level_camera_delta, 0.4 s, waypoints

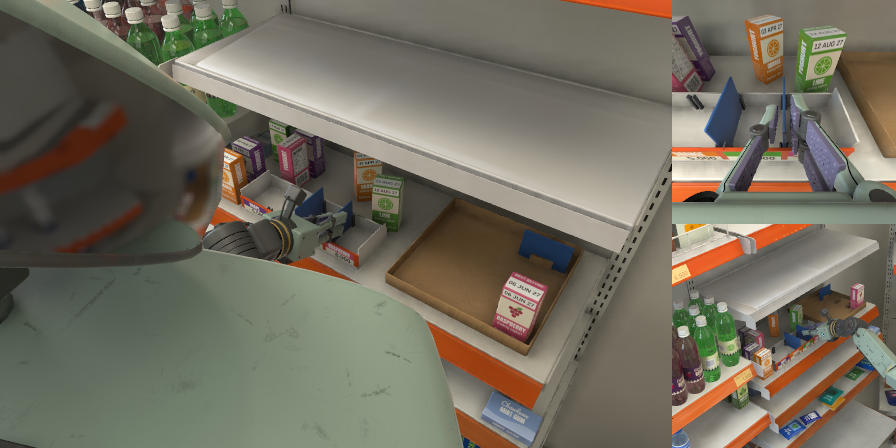R -30 599 677, 56 42 72, 79 0 -61, 14. Base. Camera 1417, -2 67 75, 100 4 0

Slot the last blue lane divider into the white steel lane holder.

R485486480499500501500 B499500500
